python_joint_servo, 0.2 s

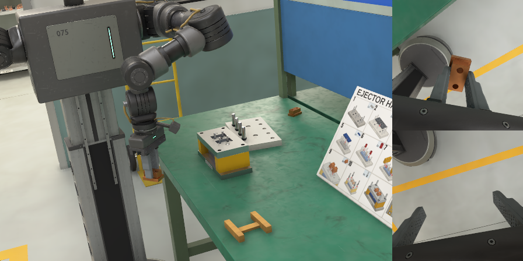R joints 150 51 -136 123 -76 31 -112, 412 -391 1220, 0 1 -100, 99 -13 0, 110. L joints 93 8 -110 105 -71 -2 46, 452 64 966, 0 0 -100, 64 -76 0, 25. Torso joints 835. Base. Camera 1722 -243 1568, -88 31 -36, 37 92 -11
right.servo_j([2.611, 0.893, -2.373, 2.143, -1.324, 0.537, -1.948])
right.gripper.move(0.110)
left.servo_j([1.626, 0.145, -1.914, 1.837, -1.231, -0.033, 0.806])
left.gripper.move(0.025)
torso.move(0.835)
base.move(0.000, 0.000, 0.000)

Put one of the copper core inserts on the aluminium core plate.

right.servo_j([2.607, 0.889, -2.371, 2.140, -1.322, 0.536, -1.946])
left.servo_j([1.627, 0.147, -1.913, 1.838, -1.231, -0.033, 0.805])
left.gripper.move(0.016)
base.move(-0.001, 0.000, 0.079)
